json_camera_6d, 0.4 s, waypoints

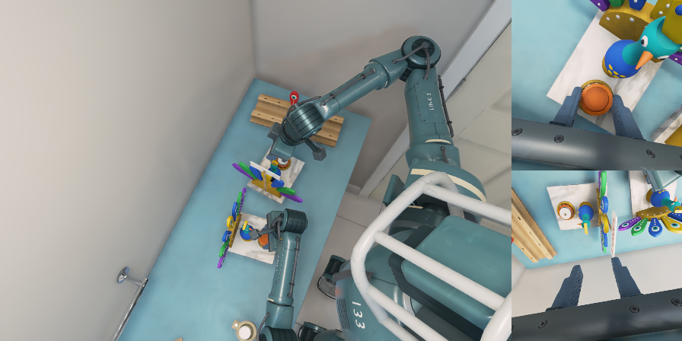R 50 -59 974, -29 24 93, -37 87 -33, 43. L 33 211 1119, -30 37 88, -5 -93 38, 44. Base. Camera 1163, -4 -37 -93
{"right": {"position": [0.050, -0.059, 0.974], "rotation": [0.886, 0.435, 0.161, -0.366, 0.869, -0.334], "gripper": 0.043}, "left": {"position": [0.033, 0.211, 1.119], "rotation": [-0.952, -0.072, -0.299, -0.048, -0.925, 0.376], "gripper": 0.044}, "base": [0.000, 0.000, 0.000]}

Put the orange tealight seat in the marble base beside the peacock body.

{"right": {"position": [0.050, -0.060, 0.974], "rotation": [0.884, 0.438, 0.166, -0.367, 0.868, -0.336], "gripper": 0.043}, "left": {"position": [0.034, 0.214, 1.128], "rotation": [-0.952, -0.072, -0.299, -0.048, -0.926, 0.375], "gripper": 0.037}, "base": [0.000, 0.000, 0.000]}
